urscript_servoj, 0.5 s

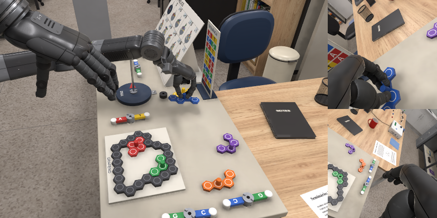R joints 130 19 -69 96 -93 109 -105, 437 -26 384, 0 0 -100, 100 0 0, 96, tips 15 -12 123, 21 106 124, 4 106 125, -13 107 122, -28 104 102. L joints 84 39 -61 63 54 -70 28, 705 333 84, 0 0 -100, -99 -13 0, 7, tips 15 -37 125, 24 -59 125, 6 -59 126, -10 -40 64, -21 -39 58. Torso joints 200. Base. Camera 537 -414 647, 10 76 -64, 99 -13 0
servoj([2.2609, 0.3345, -1.2069, 1.6727, -1.6303, 1.9091, -1.8321]) # right
rq_move(0) # right
set_thumb([0.015, -0.012, 0.123]) # right
set_index([0.021, 0.106, 0.124]) # right
set_middle([0.004, 0.106, 0.125]) # right
set_ring([-0.013, 0.107, 0.122]) # right
set_little([-0.028, 0.104, 0.102]) # right
servoj([1.4683, 0.6776, -1.0601, 1.1063, 0.9359, -1.2184, 0.4943]) # left
rq_move(235) # left
set_thumb([0.015, -0.037, 0.125]) # left
set_index([0.024, -0.059, 0.125]) # left
set_middle([0.006, -0.059, 0.126]) # left
set_ring([-0.010, -0.040, 0.064]) # left
set_little([-0.021, -0.039, 0.058]) # left
set_torso([0.200])
set_base([0.000, 0.000, 0.0000])

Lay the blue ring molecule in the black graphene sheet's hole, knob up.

servoj([2.2598, 0.3350, -1.2076, 1.6727, -1.6311, 1.9081, -1.8328]) # right
servoj([1.3672, 0.8203, -1.0282, 1.6364, 1.0434, -1.2764, 0.4687]) # left
rq_move(255) # left
set_thumb([0.015, -0.040, 0.124]) # left
set_index([0.024, -0.058, 0.125]) # left
set_middle([0.007, -0.056, 0.125]) # left
set_base([0.000, 0.000, -0.0001])
